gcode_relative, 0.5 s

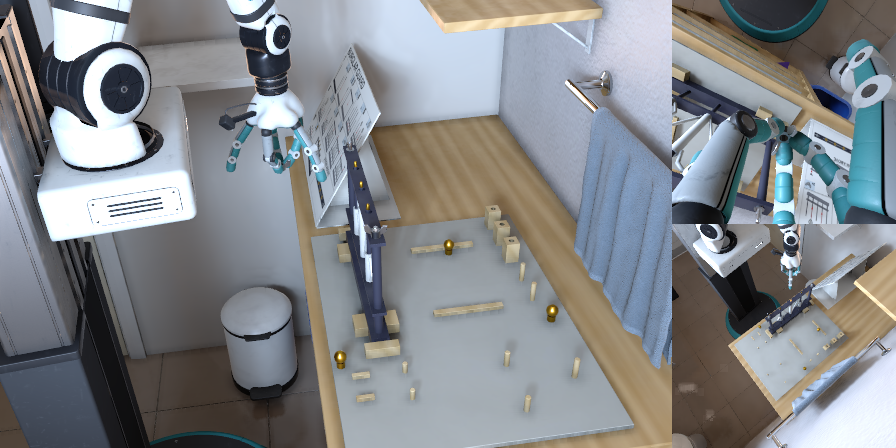R 323 206 982, 1 0 -100, 50 87 0, 10, tips 0 -13 146, 90 -29 145, 8 10 145, -8 11 145, -89 -29 145. Camera 199 -989 1635, 15 82 -55, 97 -22 -6

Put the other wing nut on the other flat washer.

G91 G1 X52.5 Y19.3 Z54.8 A0.0 B-0.1 C37.1 S0.0
